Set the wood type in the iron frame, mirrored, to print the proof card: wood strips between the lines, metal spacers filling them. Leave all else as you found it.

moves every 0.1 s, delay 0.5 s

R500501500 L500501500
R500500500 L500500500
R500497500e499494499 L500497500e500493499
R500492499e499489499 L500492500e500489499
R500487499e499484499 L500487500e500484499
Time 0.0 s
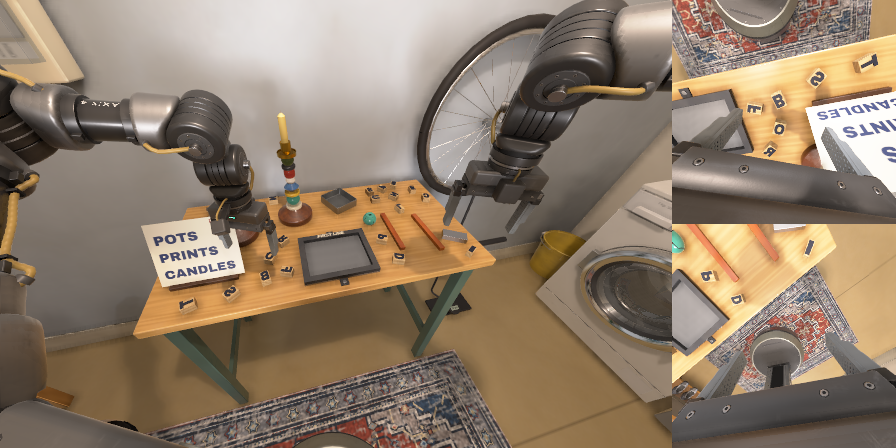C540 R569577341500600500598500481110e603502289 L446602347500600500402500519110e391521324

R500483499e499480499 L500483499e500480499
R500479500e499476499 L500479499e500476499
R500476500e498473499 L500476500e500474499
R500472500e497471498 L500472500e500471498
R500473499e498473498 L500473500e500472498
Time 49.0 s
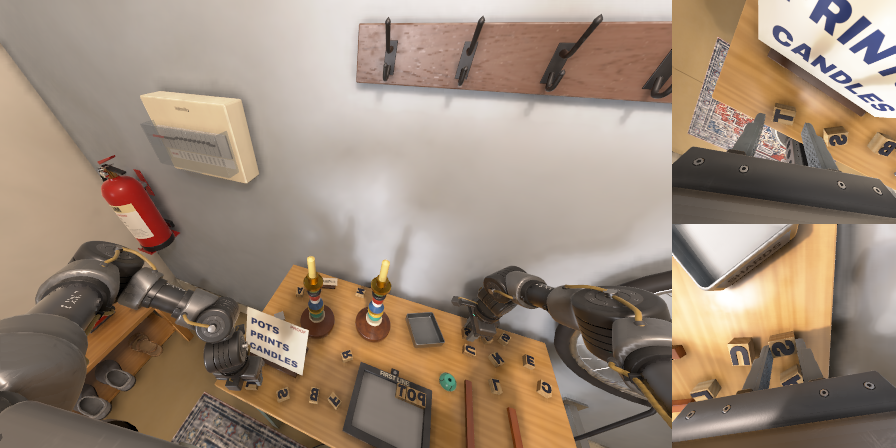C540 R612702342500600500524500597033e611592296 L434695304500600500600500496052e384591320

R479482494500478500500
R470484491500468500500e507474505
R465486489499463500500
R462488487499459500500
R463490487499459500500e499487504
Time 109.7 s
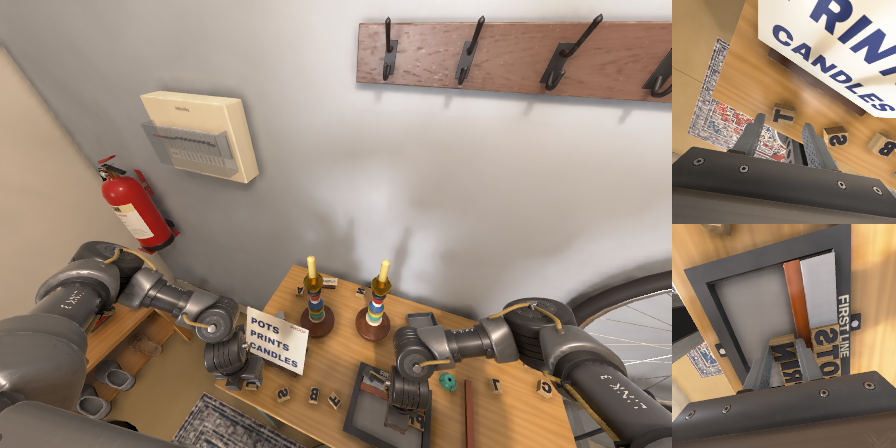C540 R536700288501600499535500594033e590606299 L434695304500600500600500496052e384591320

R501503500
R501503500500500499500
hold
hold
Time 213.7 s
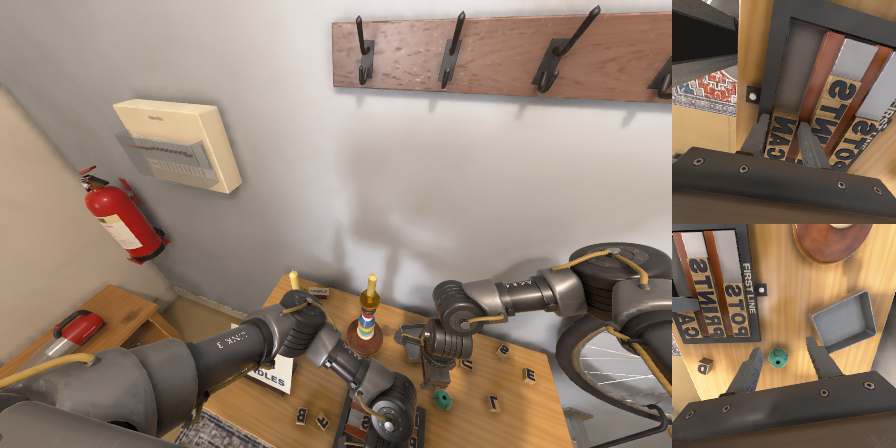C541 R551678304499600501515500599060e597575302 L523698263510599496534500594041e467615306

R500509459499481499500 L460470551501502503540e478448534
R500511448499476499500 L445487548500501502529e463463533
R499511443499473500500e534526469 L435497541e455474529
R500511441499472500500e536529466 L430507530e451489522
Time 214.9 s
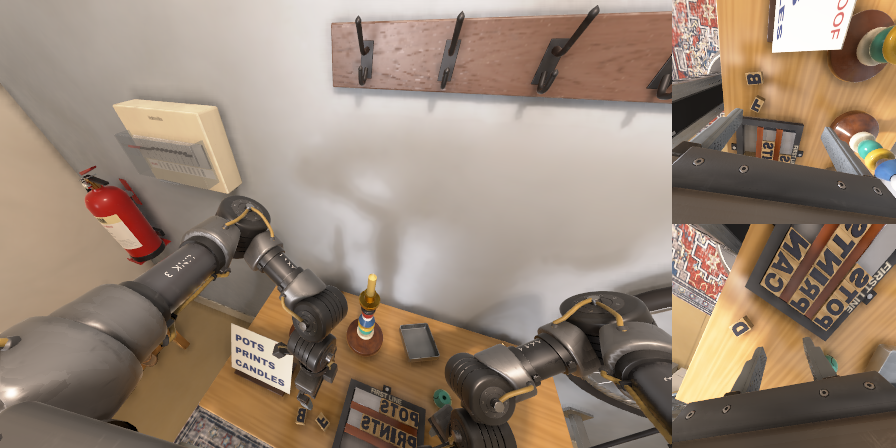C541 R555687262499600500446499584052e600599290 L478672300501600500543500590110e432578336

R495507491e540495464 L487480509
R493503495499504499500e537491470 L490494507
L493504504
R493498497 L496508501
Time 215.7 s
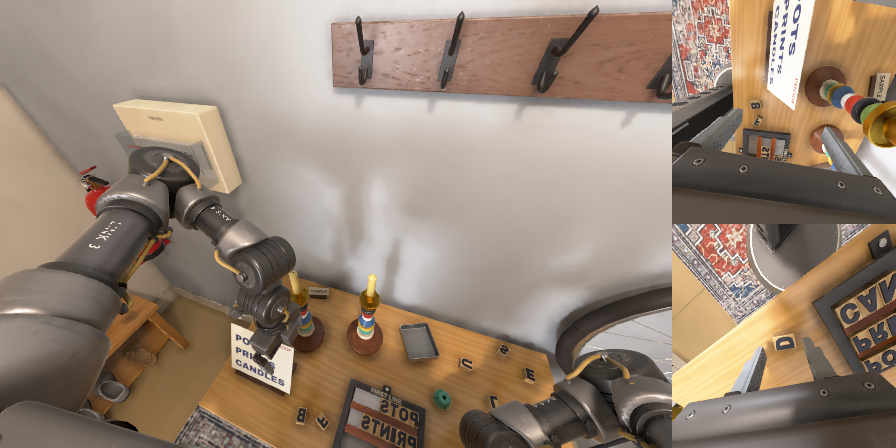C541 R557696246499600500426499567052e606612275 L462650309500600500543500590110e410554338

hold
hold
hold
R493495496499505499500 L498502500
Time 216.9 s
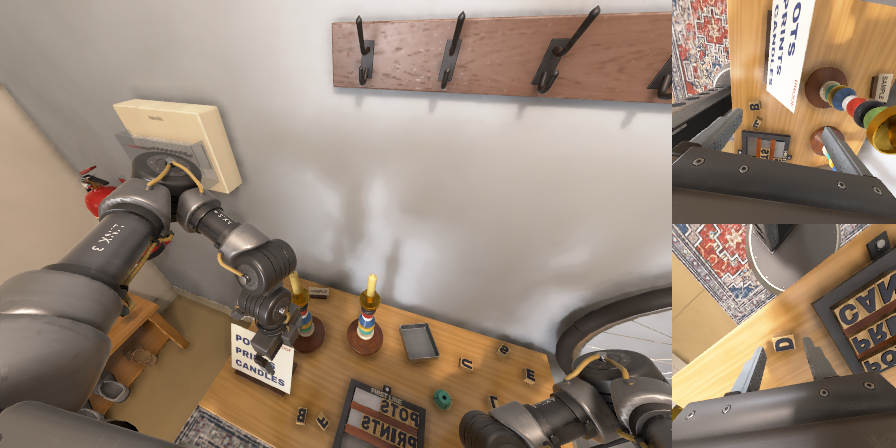C541 R557696246499600500426499567052e605612275 L462652310500600500543500590110e410556338

R498513499
R497509498500503499500
R497505498
hold
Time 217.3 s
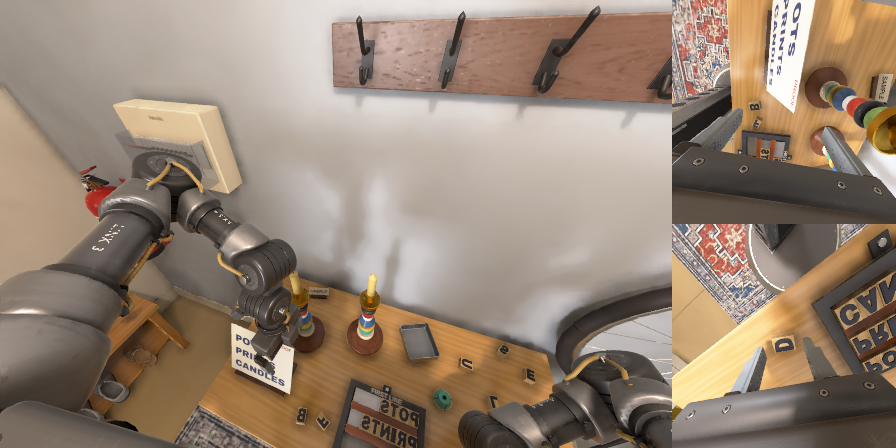C541 R557698247500600500427500568052e606613274 L462652310500600500543500590110e410556338

hold
hold
R495498498499501499460
R495498498499501499460
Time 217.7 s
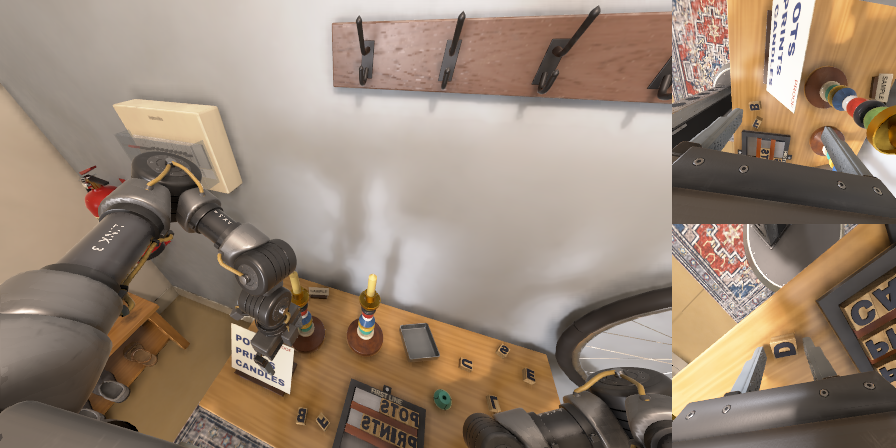C541 R558703247501600500428500569052e609615269 L462652310500600500543500590110e410556338

R496497498499501499460
R496497498499501499460
R496497498499501499466
R495498498
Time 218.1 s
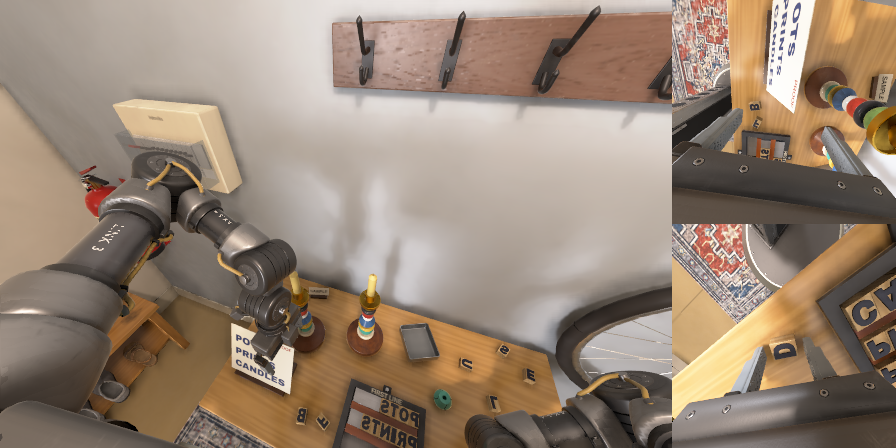C541 R558703247501600500428500570052e609615268 L462652310500600500543500590110e411556338

hold
hold
hold
R494487497499503499500
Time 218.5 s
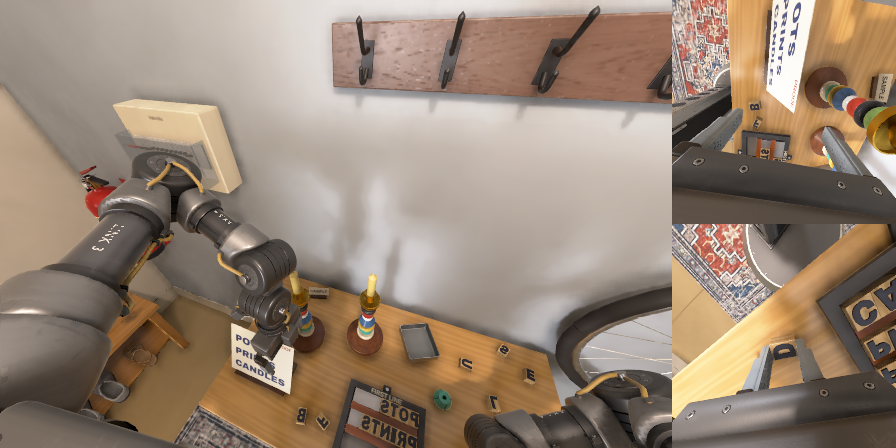C541 R558703247501600500428501570033e609615269 L462652310500600500543500590110e410556338

R491477498499506499500
R480468502499511499500
R468466508498517499500
R459470514498524498500e455474554
R456477516499530497500e449465554
R456485515500536497500e462468538
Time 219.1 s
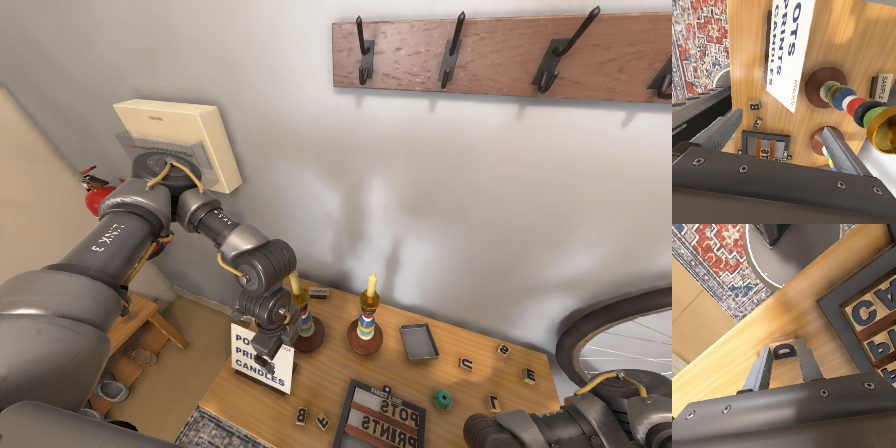C541 R557701247500600500429500571033e607614272 L462652310500600500543500590110e410556338

R458492513500540498500e484478518
R459499513500542499500e496485510
R459504514500540499500e498485509
R461508513500533500500e502489505
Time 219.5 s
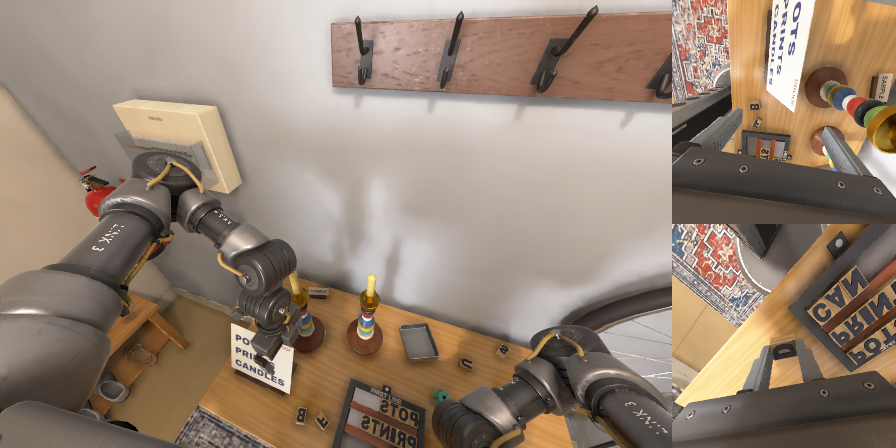C541 R547690252500600500446500584033e578607295 L462652310500600500543500590110e410556338

R462510513500527500500e509496501
R469512510500519500500e517503497
R477512506500512500500
R487512503501507500500
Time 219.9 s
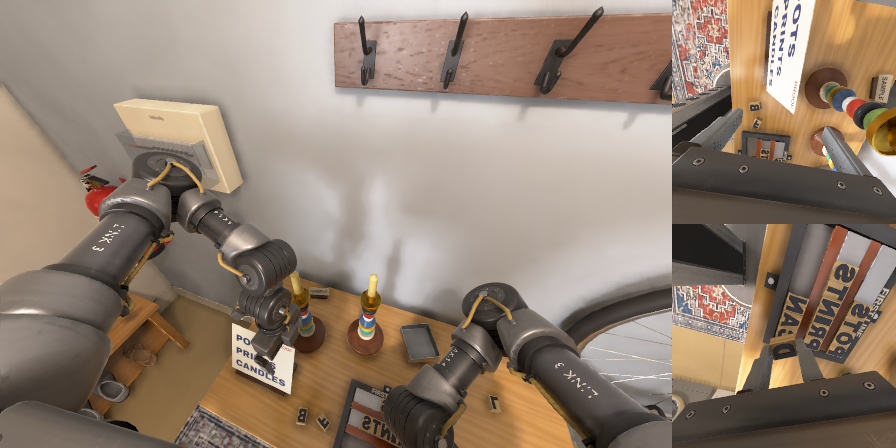C541 R531687259502600500496500600033e558601303 L462652310500600500543500590110e411556338

R493510500500504500500
R497507499
R497504499
hold
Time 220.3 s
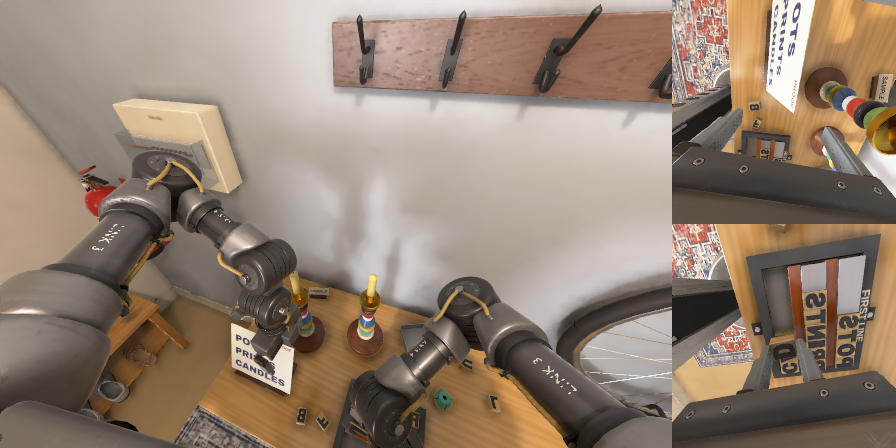C541 R518691264502600499530500595033e551602302 L462652309500600500543500590110e411556338

hold
hold
hold
hold
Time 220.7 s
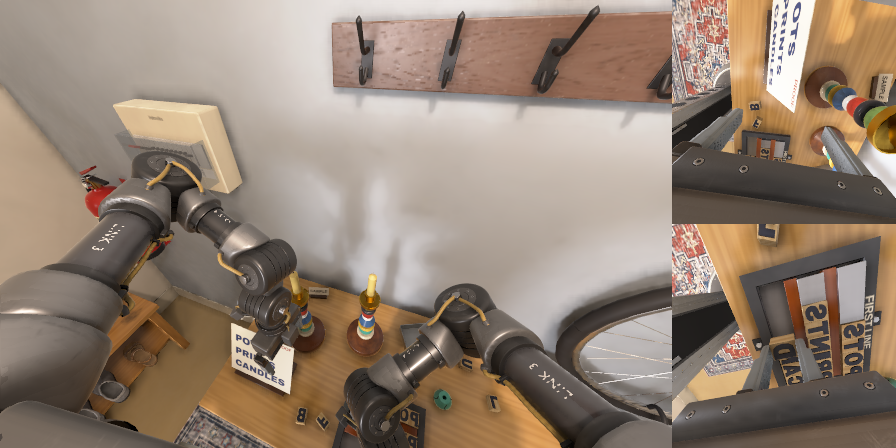C541 R515695266502600499535500594033e550605301 L462652310500600500543500590110e410556338

hold
hold
R499501498
R499502498
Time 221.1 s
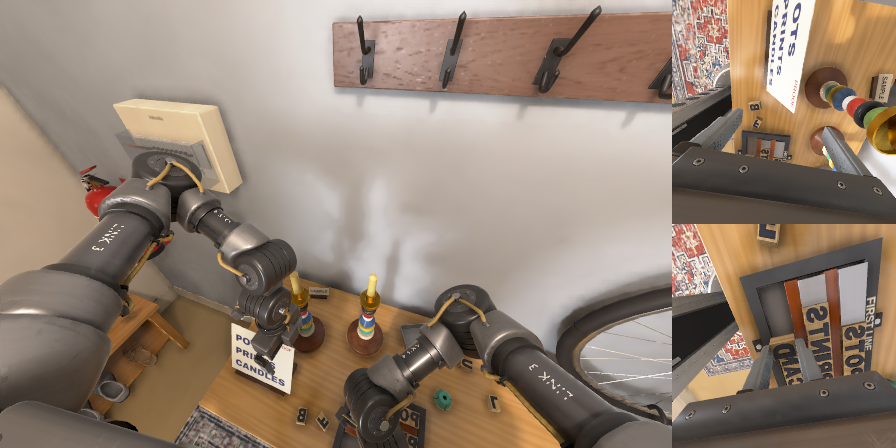C541 R515695266502600499535500594033e551605301 L462652310500600500543500590110e411556338

hold
hold
hold
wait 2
R498501499
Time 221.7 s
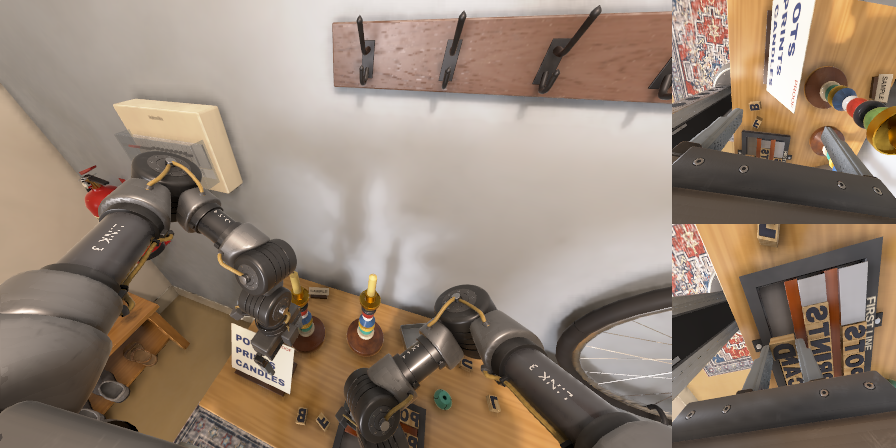C541 R515695265502600499535500594033e551605301 L462652310500600500543500590110e411556338

R498503499
R498504499
R499506498
R499507498
R499507499
R499507499
R499507499
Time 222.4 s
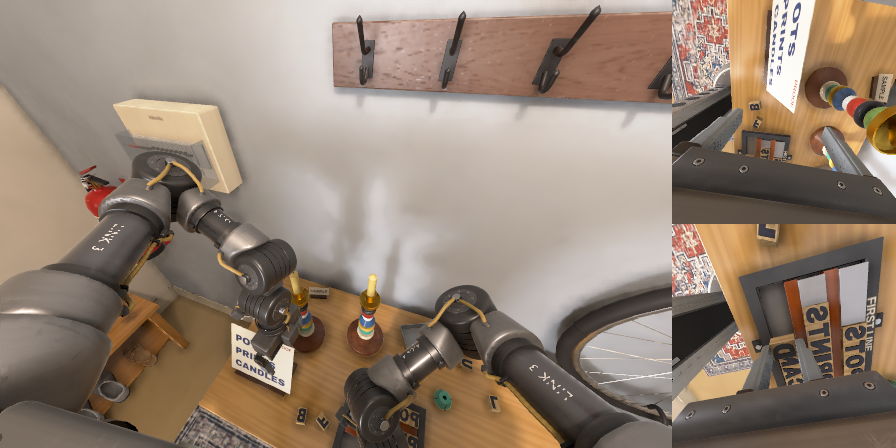C541 R515696266502600499535500594033e551605301 L462652310500600500543500590110e411556338

R499507498
R499506498
R501505498
R502504499
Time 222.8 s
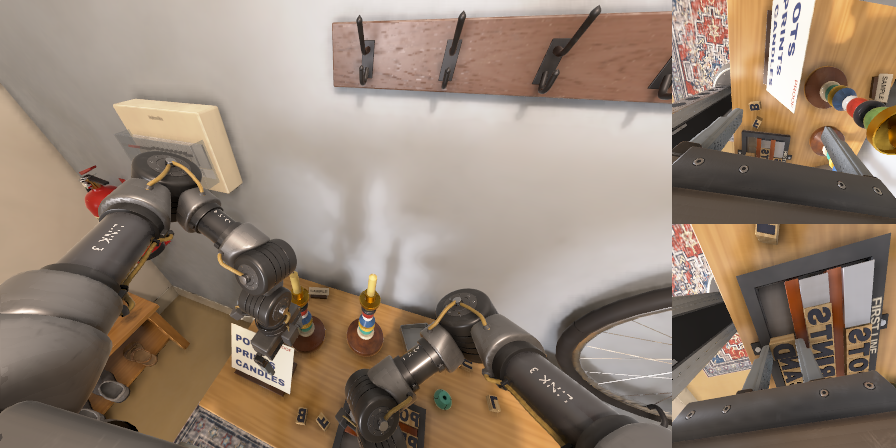C541 R515698266502600499535500594033e552607300 L462652310500600500543500590110e411556338

R502503499
R501503499
R500503498
Re533500497
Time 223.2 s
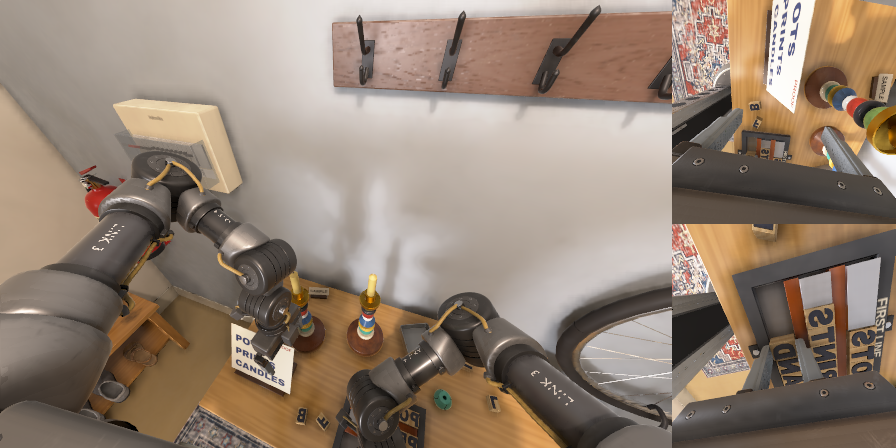C541 R516700265502600499535500594033e553608299 L462652310500600500543500590110e411556338

hold
hold
hold
R499503499500500499510
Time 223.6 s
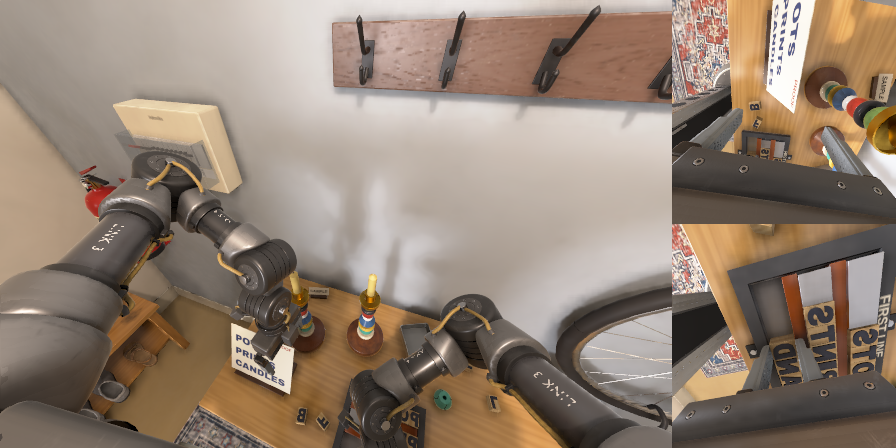C541 R517701266502600499535500594033e555609299 L462652310500600500543500590110e411556338

R499503499500500499508
R499502498
hold
R498498498
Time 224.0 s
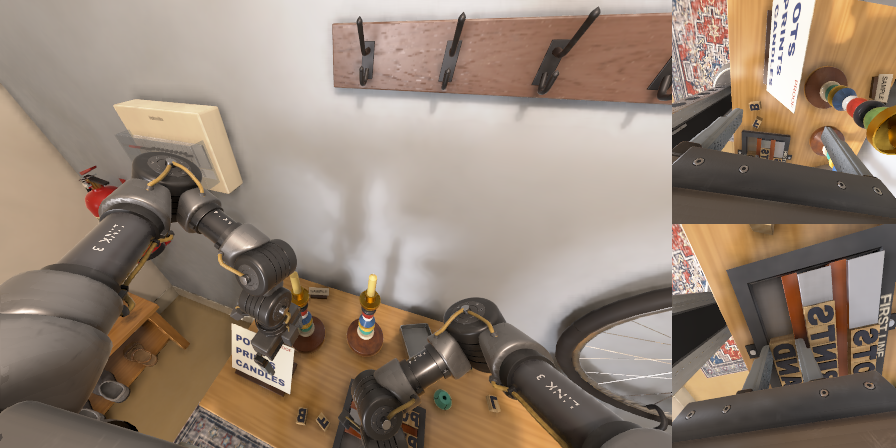C541 R517702266501600499535500594033e556610298 L462652310500600500543500590110e411556338

R499490498
R504483500
R518481504499499500500
R535483510499498500511
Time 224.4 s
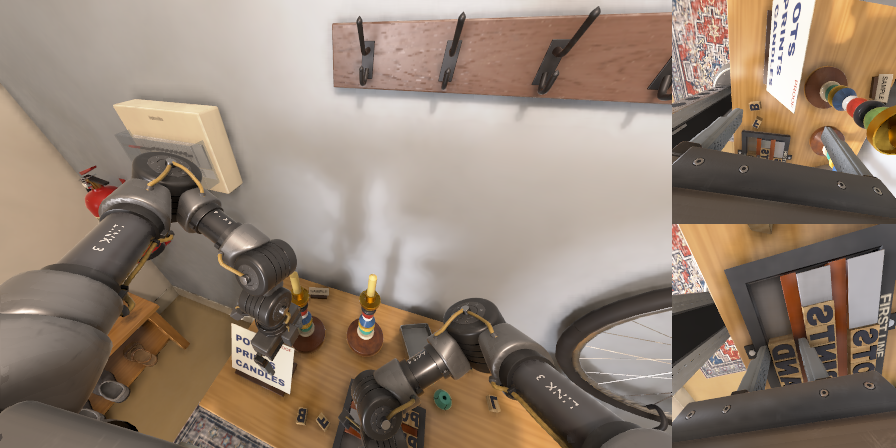C541 R517702266502600500535500594041e556610297 L462652310500600500543500590110e411556338

R551489513500497500500
R560494515500496500500e609478481
R564497516500496500500e615478467
R565497517500496500500
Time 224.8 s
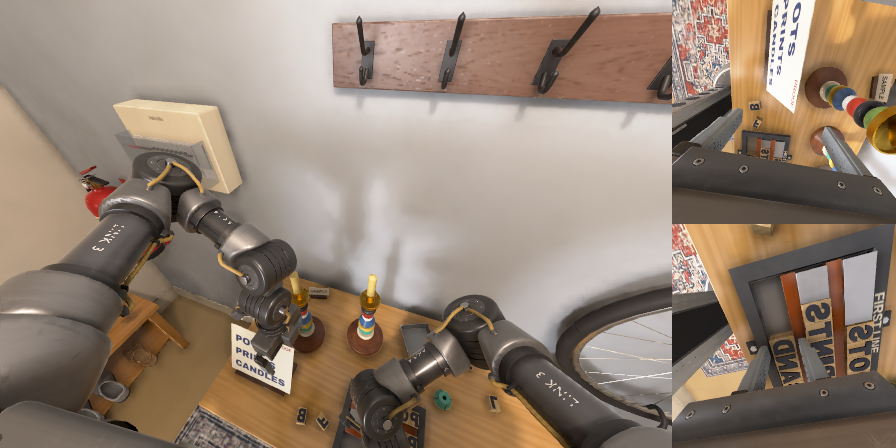C541 R519697266502600499535500594041e558606300 L462652310500600500543500590110e411556338

R565497518500496500500
R565497518500496500500
R565498518500496500500
R565498518500496500500e566465447
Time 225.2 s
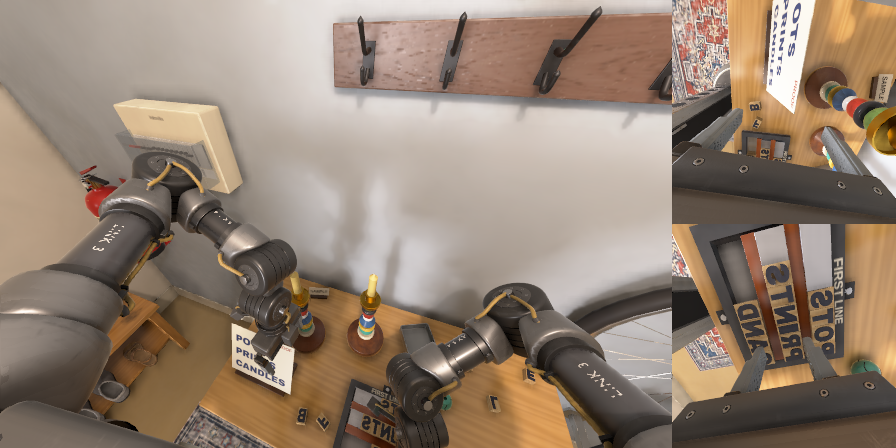C541 R539693272501600499531500595052e586599297 L462652309500600500543500590110e411556338

R564498517500497500500
R560499516500497499500
R552501514500497499500
R541503511e522495466
